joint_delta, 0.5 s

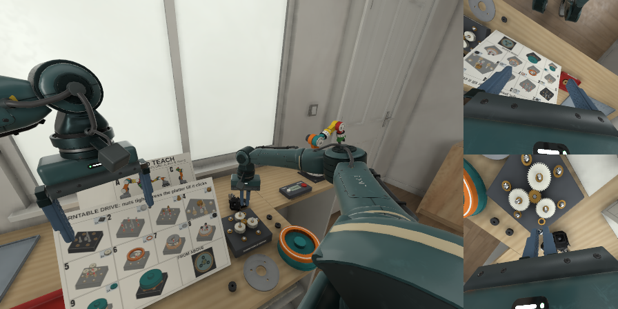R joints 91 68 -104 78 93 -78 55, 476 -480 112, 0 0 -100, 71 70 0, 11. L joints 110 2 -82 78 -72 102 -100, 412 -65 356, 0 0 -100, 0 100 0, 110. Torso joints 391. Base. Camera 97 -62 574, 68 -62 -40, -67 -74 0

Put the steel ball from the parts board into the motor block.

R438478496470498566494498 B500500500
